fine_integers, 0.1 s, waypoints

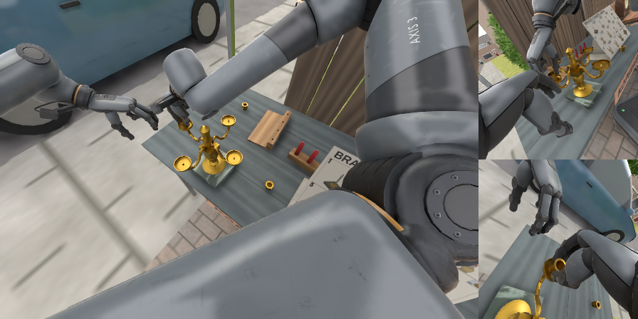R 540 -2 209, -3 -2 -100, 94 35 -3, 18, tips 12 30 123, 25 63 124, 6 66 124, -14 43 56. L 553 128 205, -25 -19 -95, 0 98 -20, 67, tips 17 -5 124, 27 -88 125, 6 -88 125, -13 -41 67. Base. Head -23 59. Camera 112 -27 599, 47 -20 -86, -39 -92 0
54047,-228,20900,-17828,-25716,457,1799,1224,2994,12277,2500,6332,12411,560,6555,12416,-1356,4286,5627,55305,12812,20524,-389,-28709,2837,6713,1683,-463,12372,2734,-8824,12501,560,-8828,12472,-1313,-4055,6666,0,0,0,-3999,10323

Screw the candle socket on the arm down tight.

54003,-154,20864,-19406,-24524,578,316,2255,6045,11092,2405,5133,12001,560,5030,11741,-1330,4168,5725,55331,12833,20495,-442,-28701,2713,6739,1715,-458,12377,2703,-8844,12500,560,-8814,12473,-1334,-4056,6584,-2,0,-5,-3965,10326
